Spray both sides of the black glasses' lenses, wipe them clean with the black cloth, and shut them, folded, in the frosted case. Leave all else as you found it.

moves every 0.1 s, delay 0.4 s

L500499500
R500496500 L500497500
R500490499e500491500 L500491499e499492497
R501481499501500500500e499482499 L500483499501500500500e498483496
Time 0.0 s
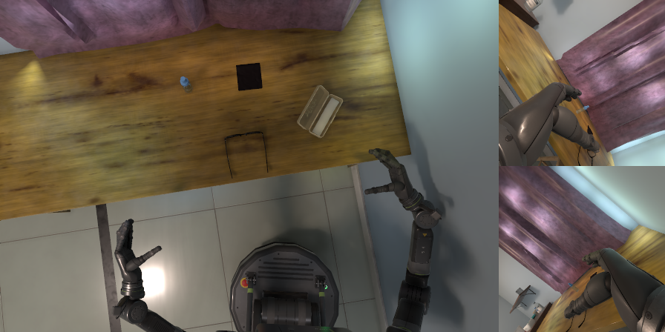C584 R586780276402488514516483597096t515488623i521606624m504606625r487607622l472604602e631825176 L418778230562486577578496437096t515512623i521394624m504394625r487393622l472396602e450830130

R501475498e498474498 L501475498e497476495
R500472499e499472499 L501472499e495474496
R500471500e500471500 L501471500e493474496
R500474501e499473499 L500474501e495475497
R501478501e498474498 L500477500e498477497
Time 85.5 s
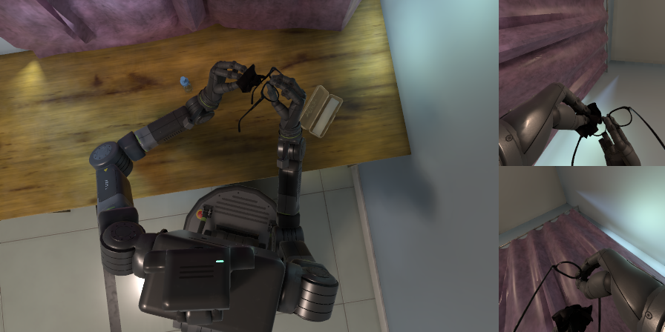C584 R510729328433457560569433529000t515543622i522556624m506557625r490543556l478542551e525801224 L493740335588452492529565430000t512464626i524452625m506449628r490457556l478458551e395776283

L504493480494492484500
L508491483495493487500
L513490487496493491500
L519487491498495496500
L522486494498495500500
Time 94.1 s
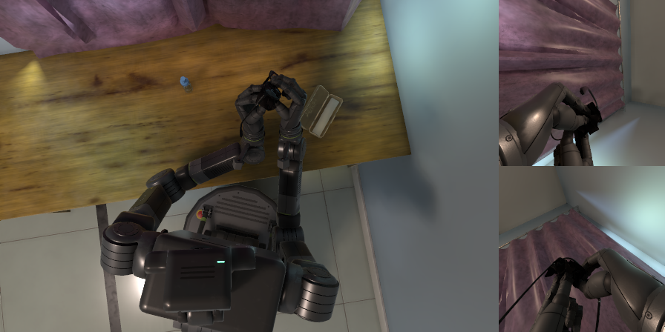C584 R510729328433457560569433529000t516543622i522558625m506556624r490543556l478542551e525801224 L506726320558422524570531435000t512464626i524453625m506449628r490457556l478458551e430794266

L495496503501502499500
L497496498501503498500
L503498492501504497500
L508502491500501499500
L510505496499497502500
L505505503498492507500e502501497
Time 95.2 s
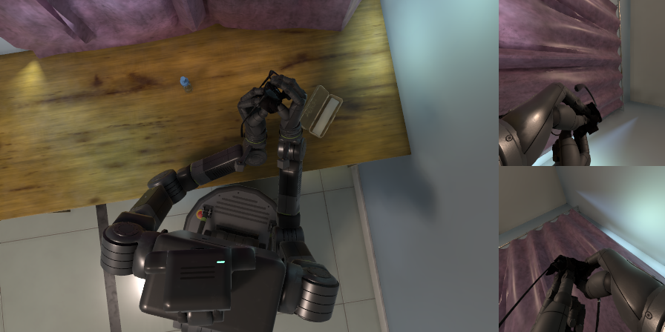C584 R510729327433457560569433529000t516543622i522558625m506556624r490543556l478542551e525801224 L508727318558422525570532436000t512464626i524453625m506449628r490457556l478458551e431795266

L509502492501503498500t504482495i498505498m500509495
L509504495499497503500
L503503501498493506500
L496499506499494505500
L492496507500498502500
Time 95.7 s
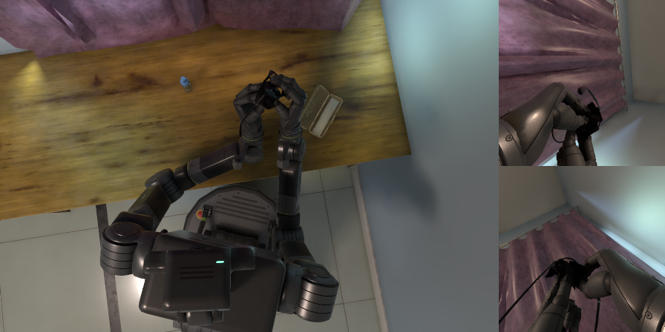C584 R510729328433457560569433529000t516543622i522558625m506556624r490543556l478542551e525801224 L506727320558423526571532437000t512464626i524452625m505449628r490457556l478458551e430794267

L491494506500502498500
L497496499501506495500t504480494i497506498m498511495
L504498493502507494500t504478492i497507497m498512494
L509502491501502498500t504480493i497506497m498511494
L509503494499496503500t503483495i497506498m497510495
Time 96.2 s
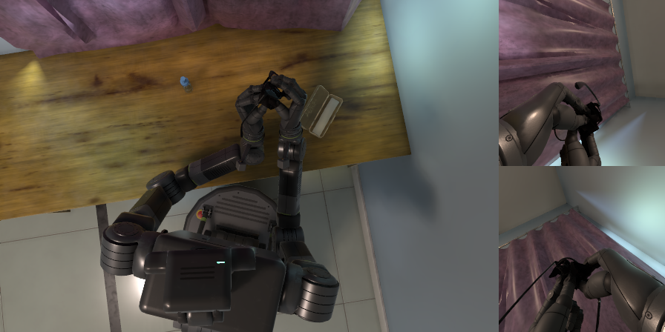C584 R510729328433457560569433529000t516543622i522558625m506556624r490543556l478542551e525801224 L507728321561427531572535441000t512464626i525453625m508449628r490457556l478458551e430795265

L503503501498494505500
L496499506499496504500
L490495506501503498500
L489492503503509492500
L495493496503511491500t504480494i498508497
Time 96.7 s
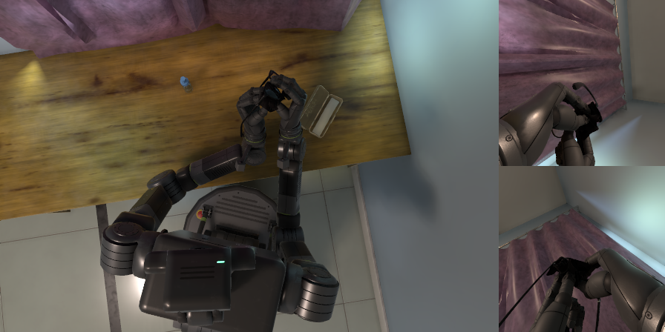C584 R510729327433457560569433529000t516543622i522558625m506556624r490543556l478542551e525801224 L508728319559424528571533438000t513463626i525451625m508449628r490457556l478458551e431795265

L503497490502508494500t504483494i498507497
L509502490501502498500t504483495
L510504495499497502500
L505504503498492507500
L498502508497489509500
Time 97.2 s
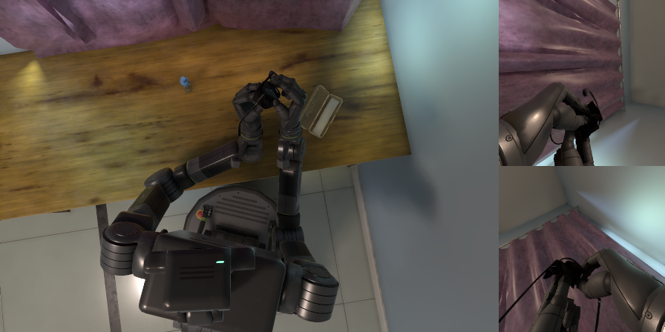C584 R510729328433457560569433529000t516543622i522558625m506556624r490543556l478542551e525801224 L505726320557421523569531434000t512463626i524451625m506449628r490457556l478458551e429794267

L494498506499496503500
L493496502501505496500
L493499498502506494500
L492506497501502498500e490500501
L487516500498493507500e481505492
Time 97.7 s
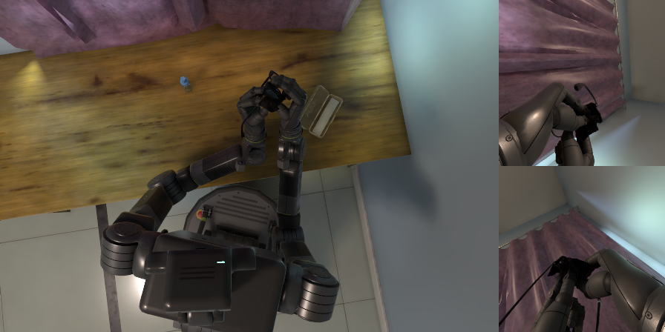C584 R510729327433457560569433529000t516543622i522558625m506556624r490543556l478542551e525801224 L507727320560425528571533438000t512465626i524454624m506449628r490457556l478458551e431795265

L483523506494486515500e476508485
L490525516491483521500
L502520523490483524500
L515510523492487520500
L521500519495492513500t504480494
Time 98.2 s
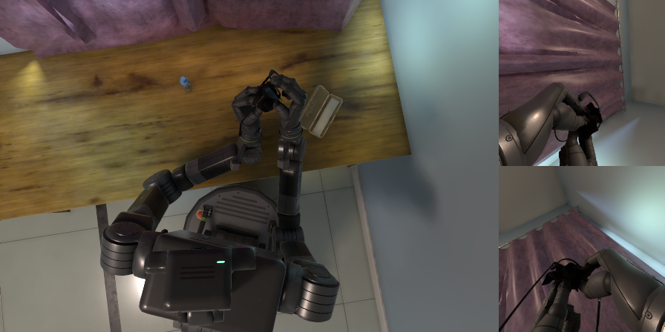C584 R510729328433457560569433529000t516543622i522557625m506556624r490543556l478542551e525801224 L504729320558423525570532436000t512465626i524454624m506449628r490457556l478458551e426795265

L521493515497496507500t504482495
L518490511499497504500
L514494504499496507500
L510500499499495510500
L508503494499499503500
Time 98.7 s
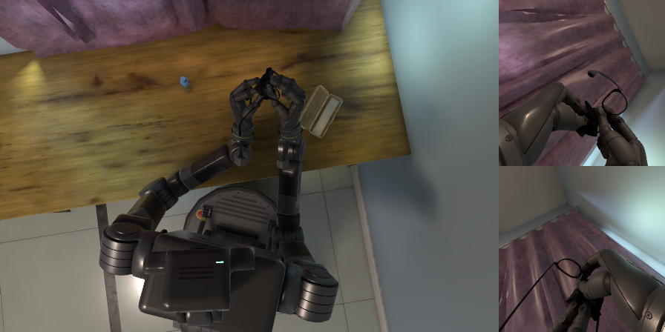C584 R510729327433457560569433529000t516543622i522557625m506556624r490543556l478542551e525801224 L506738330571451551571549449000t512464626i524454624m506449628r490457556l478458551e425798260

L507502491501503494500
L505500493501504492500
hold
hold
hold
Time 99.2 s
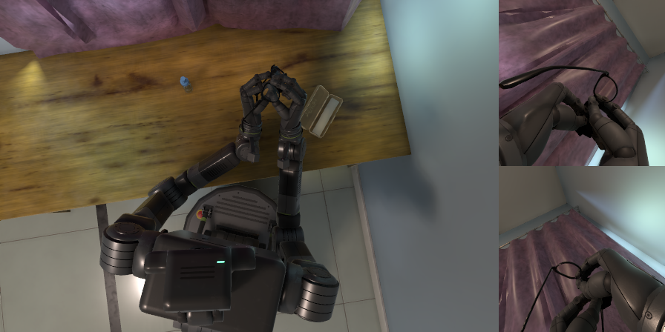C584 R510729328433457560569433528000t515543622i522556624m506558625r490543556l478542551e525801224 L512737333572459556568555452000t512465626i524454624m506449628r490457556l478458551e431797260

L496497501500501498500
L493495503
L491495508500498504500
L493498510499495512500
L499502507499493515500
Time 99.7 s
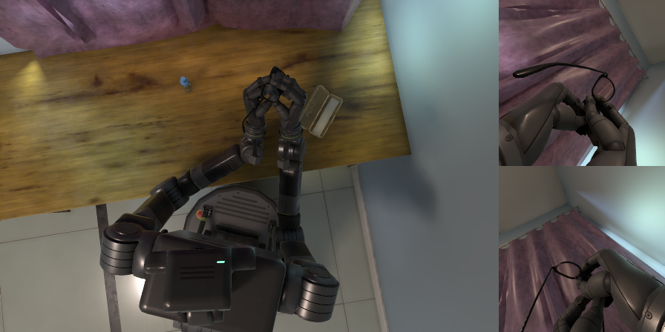C584 R510729327433457560569433529000t515543622i522556624m506558625r490543556l478542551e525801224 L513737330571454553570550450000t511465626i524454624m506449628r490457556l478458551e433797260

L506505501499494513500
L509504494500498503500e504501498
L507501491500503493500e504499502
L501496493501506486500
L495494498501507485500
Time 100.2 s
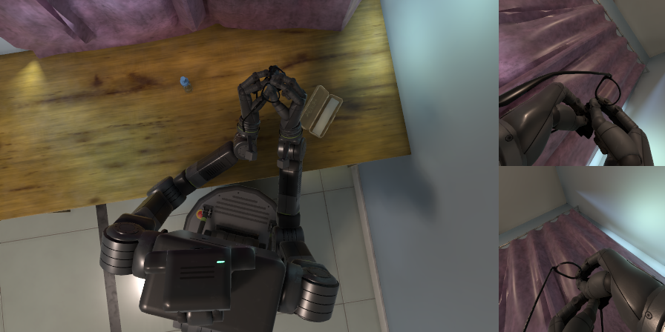C584 R510729328433457560569433529000t515543622i522556624m506558625r490543556l478542551e525801224 L511737334573462557567557453000t511465626i524454624m506449628r490457556l478458551e430797260

L495496502501503494500
L497499503500498504500
L499500502500497506500
hold
L500499500
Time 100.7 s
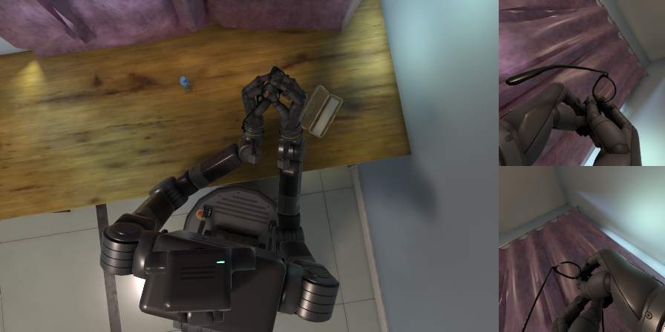C584 R510729327433457560569433529000t515543622i522556624m506558625r490543556l478542551e525801224 L512737331571455554570551450000t511465626i524454624m506449628r490457556l478458551e432797261

hold
hold
L496497502500501497500
L494496503500502496500
L498498502500500502500
L505502498499497508500
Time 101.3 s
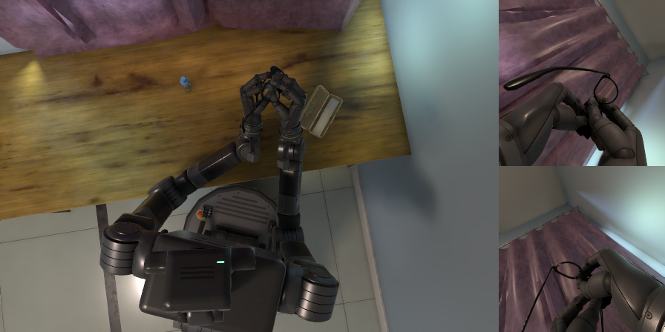C584 R510729327433457560569433529000t515543622i522556624m506558625r490543556l478542551e525801224 L512737332572457555569554452000t512465626i524454624m506449628r490457556l478458551e431797261

L509503493500499502500
L508502491501503493500
L502498495501505490500
L495495500500503493500
L492495507499498503500
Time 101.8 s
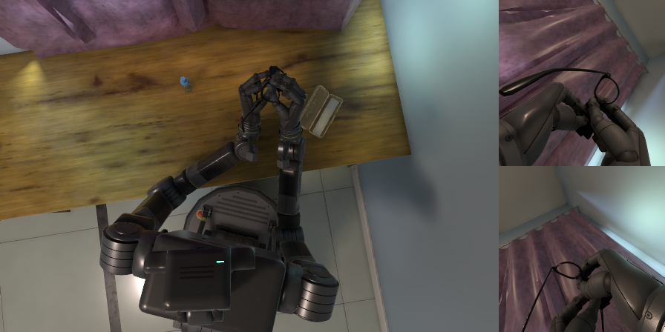C584 R510729328433457560569433529000t515543622i522556624m506558625r490543556l478542551e525801224 L511737333573459555568555452000t512465626i524454624m506449628r490457556l478458551e430797261

L493498510499494512500
L499502507499493515500e495502498
L506506502499494513500
L509505495500498504500
L507501490500503494500
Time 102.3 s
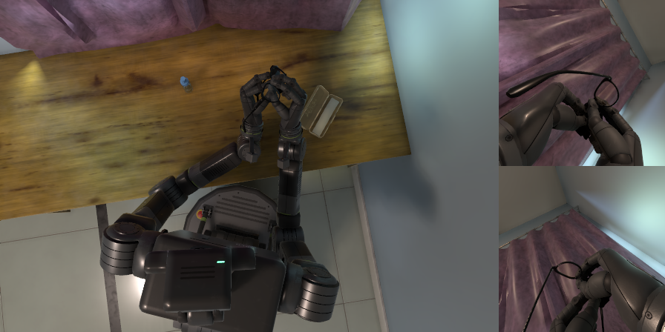C584 R510729328433457560569433529000t515543622i522556624m506558625r490543556l478542551e525801224 L511736333572456554570552450000t511465626i524454624m506449628r490457556l478458551e431797261

L500496492501507486500
L494493498502508484500
L491493504
L492495506500500499500
L498500504499496508500
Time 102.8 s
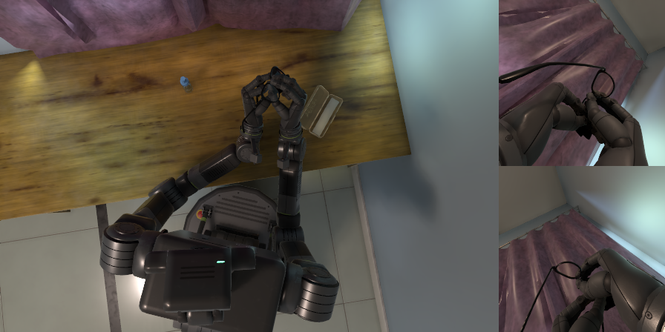C584 R510729327433457560569433529000t515543622i522556624m506558625r490543556l478542551e525801224 L513738332573463557566558453000t511465626i524454624m506449628r490457556l478458551e431798260

L505503499499494511500
L509503494500498504500
L508501492501503493500
L502498495501505490500
L495495500
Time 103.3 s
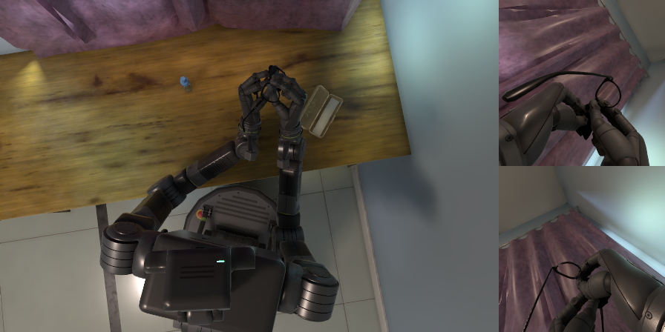C584 R510729328433457560569433529000t515543622i522556624m506558625r490543556l478542551e525801224 L511737333572457554569554451000t512465626i524454624m506449628r490457556l478458551e430797262

L491496506499499503500
L492498510499495511500
L499503507499493515500e495501497
L506506502499494513500e500501496
L509504494499498504500
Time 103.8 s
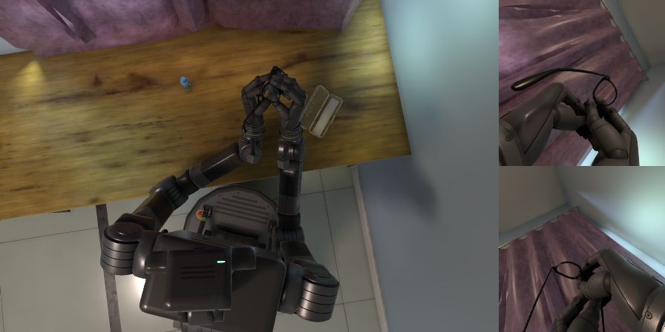C584 R510729327433457560569433529000t515543622i522556624m506558625r490543556l478542551e525801224 L512736331571453552570550450000t511465626i524454624m506449628r490457556l478458551e432797261

L507500490500503494500
L501496492501506486500
L495493498502507485500
L493495504501503494500
L494498506500497505500
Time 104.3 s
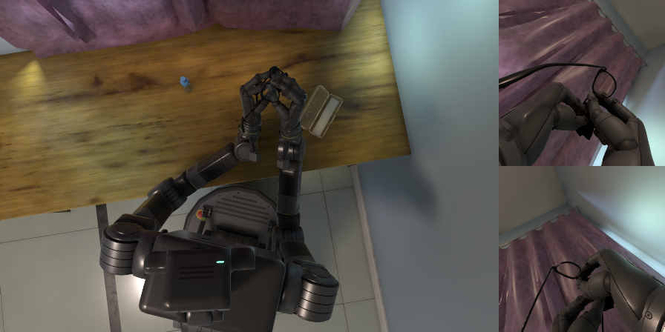C584 R510729327433457560569433529000t515543622i522556624m506558625r490543556l478542551e525801224 L513738333573465558566559453000t512465626i524454624m506449628r490457556l478458551e431798260

L493503503499496508500
L491507497499498506500
L483509494499497507500e479505491
L477507492499495511500e472505490
L477503493500496509500e473503492
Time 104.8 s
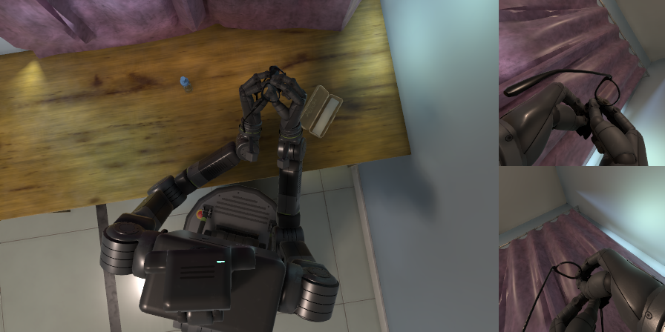C584 R510729328433457560569433529000t515543622i522556624m506558625r490543556l478542551e525801224 L511737333572456554569553451000t512465626i524454624m506449628r490457556l478458551e431797261

L481501496e478501495
L481501499501502501500e476498500
L480501503501506502500
L484501508502512503500
L491501512503517504500
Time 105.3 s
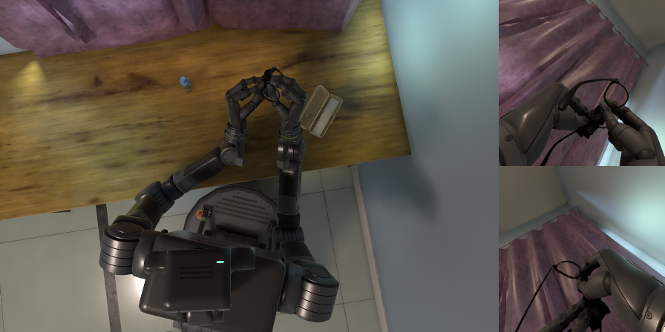C584 R510729327433457560569433529000t515543622i522556624m506557625r490543556l478542551e525801224 L502741330574468559564562454000t512465626i524454624m506449628r490457556l478458551e421799257

L497501514503519505500
L498501515503520505500
L499501515503520505500
L498500514503519505500
L499500509502512504500
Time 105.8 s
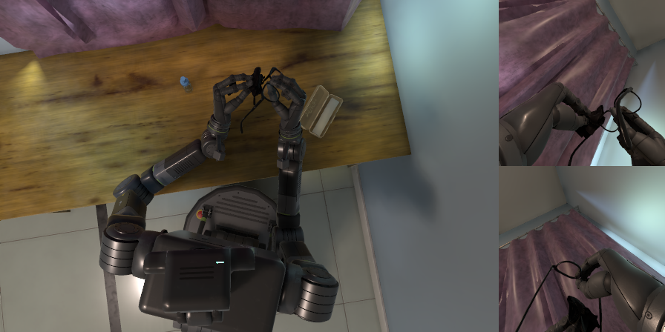C584 R510729327433457560569433529000t515543622i522556624m506557625r490543556l478542551e525801224 L495741332583469547554566447000t512465626i524454624m506449628r490457556l478458551e405795262

hold
hold
hold
hold
hold
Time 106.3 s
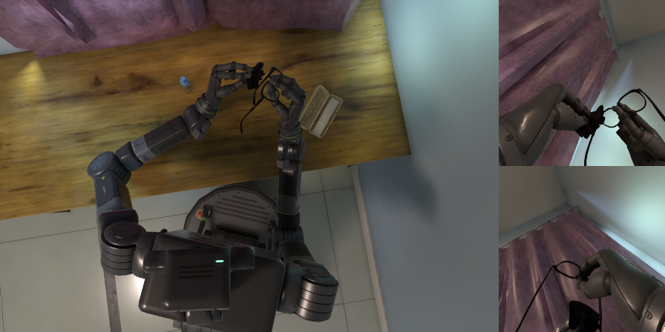C584 R510730328433457560569433529000t515543622i522556624m506557625r490543556l478542551e525801224 L495743338595475518531572438000t512465626i524454624m506449628r490457556l478458551e392780277

L501498499
hold
hold
hold
L501500504501508502500
L501500510502516504500
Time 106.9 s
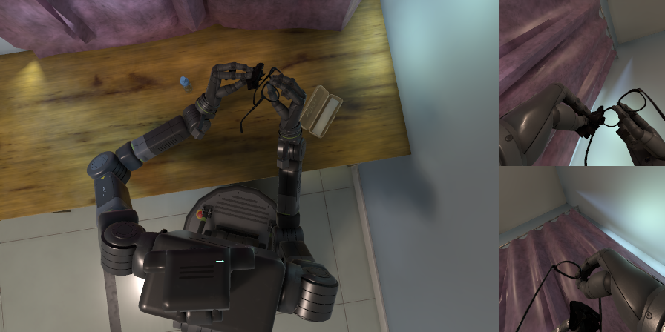C584 R510729328433457560569433529000t515543622i522556624m506557625r490543556l478542551e525801224 L495742338595475518530572438000t512464626i524454624m506449628r490457556l478458551e391779278

L499500516503520505500t504481494
L499501516503520505500
L499501515503519505500t504482495
L500500513503518505500t504480494
L500499510502515505500t504482495
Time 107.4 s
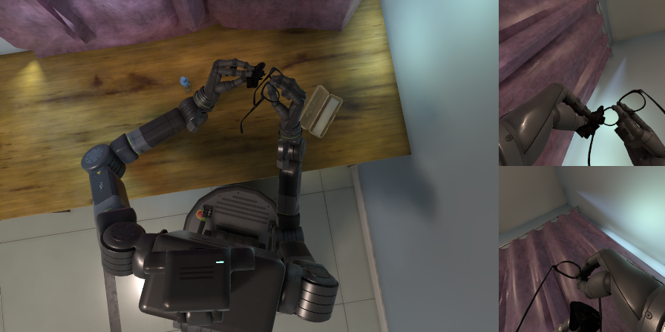C584 R510729327433457560569433529000t515543622i522556624m506557625r490543556l478542551e525801224 L495743340597478505520574436000t512464626i524454624m506449628r490457556l478458551e390774282

L501499506501510504500
L501499502501505502500
L501499499
hold
hold
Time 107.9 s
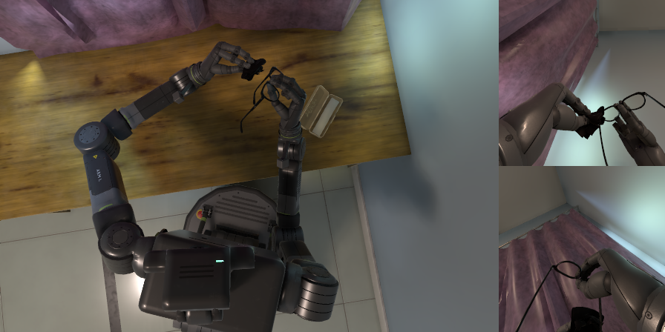C584 R510730328433457560569433529000t515543622i522556624m506557625r490543556l478542551e525801224 L494744346596486475495577437000t512464626i524454624m506449628r490457556l478458551e391758295

L494497503
L486495509
L478497515499498503500
L475503517498496508500
R502501500501500495500 L483517515497491517500
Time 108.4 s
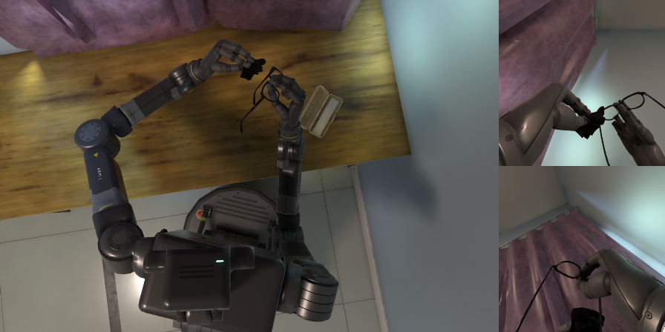C584 R510730328433457560569433529000t515543622i522556624m506557625r490543556l478542551e525801224 L494744346595487473492578438000t512464626i524454624m506449628r490457556l478458551e392756296

R503503502501500489500e532500506 L496530510496486524500
R506506506502500480500 L506539506496483529500
R508509509502500472500 L510541505495482531500t504481494
R508510511503500467500e568483517 L510542506495482531500t505478493i498506498m499511494
R507511512503500465500e562478517 L510543506495483531500t505476492i497507497m499512493
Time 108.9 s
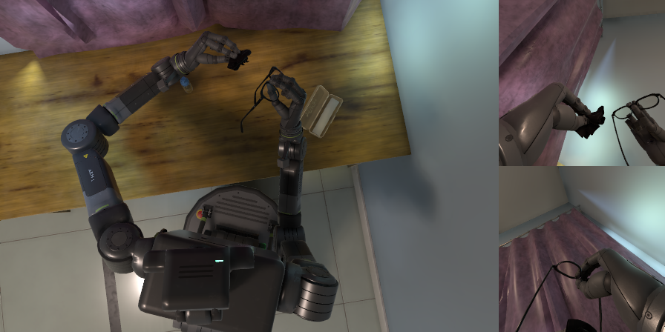C584 R510730328432458560567432528000t515543622i522556624m506557625r490543556l478542551e526801224 L485746354598497479488575435000t512464626i524453624m506449628r490457556l478458551e386751295

R506511512503499465500e558473517 L509543506495483531500t505474491m498513493
R505511512503500465500e558467517 L510542506495483532500t505472490i496509496m497514492
R506510511503500465500e555462516 L510543507495482532500t505470488i495511495
R506510510503500465500e550459515 L511543508495482531500
R506509509504502466500e544458513 L511544508495482531500m497515491
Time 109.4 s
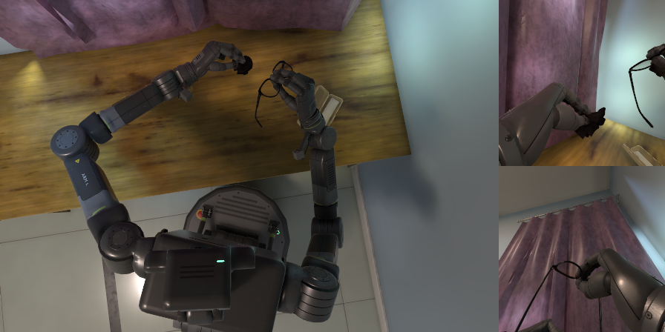C584 R512736334419495559524406524000t515543622i522556624m506557625r490543556l478542551e555795231 L489771359586550507473557423000t513464626i525452625m509449627r490457556l478458551e379751291

R505507507505503468500 L511544508495482531500m498515491
R505505505506504469500 L511543508495482530500
R505504503507504470500 L510543507496484527500
R504502500508505471500 L507540505497488522500
R504500499509506473500 L505537503498491516500
